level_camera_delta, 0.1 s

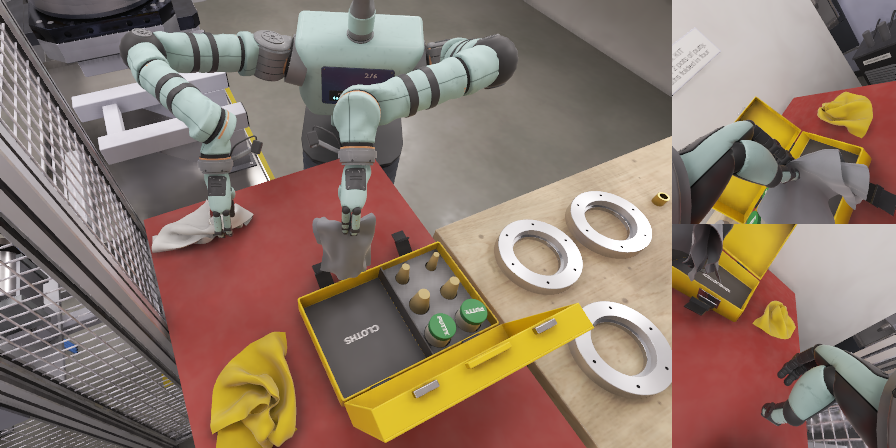R -204 670 490, 0 100 0, 0 0 -100, 36, tips 13 15 105, 17 64 105, 3 63 105. L 37 576 414, -2 98 -18, -5 18 98, 0, tips 12 -31 105, 17 -42 105, 4 -43 106. Base. Camera 792, 2 81 59, 100 -3 0

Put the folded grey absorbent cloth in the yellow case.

R500500500500500500501t500500500i500500500m500500500 L506502479496486502500t505469485i499519491m501511494 B500500500
